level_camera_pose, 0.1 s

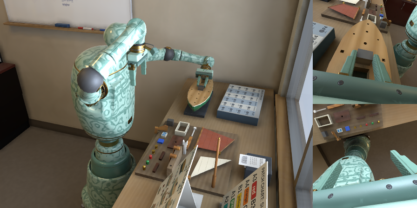R -82 522 1136, 0 100 0, -33 0 -95, 110. L 287 831 1682, -29 43 -86, -95 -1 32, 35. Base. Camera 1800, 0 50 87, 100 1 0
R480630534500600500467500405110 L572708670471543414405499532035 B500500500

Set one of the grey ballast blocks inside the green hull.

R479630534 L572709670471542414405499532025
